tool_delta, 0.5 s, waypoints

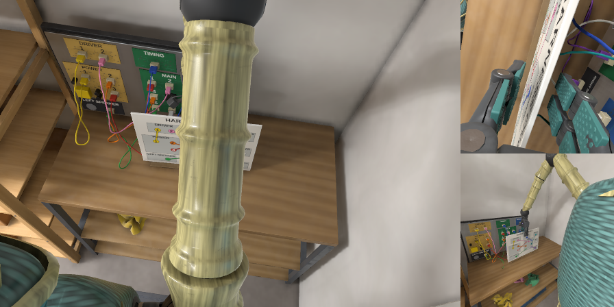R -37 914 660, 0 100 1, 6 -1 100, 40. Camera 1954, 7 85 52, 100 -8 0

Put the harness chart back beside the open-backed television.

R500499479500500500500
